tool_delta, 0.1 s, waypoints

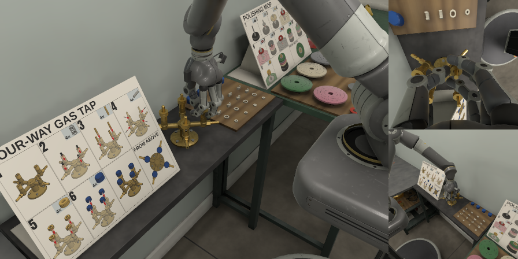R 21 615 907, 1 100 1, 69 0 -72, 22, tips 0 -17 175, 30 -5 171, 0 28 178, -30 -6 172. Base. Camera 727, 0 61 79, 100 0 0

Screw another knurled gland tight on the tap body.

R500504500500500521485t500523488i500500500m500476492r500501499 B500500501
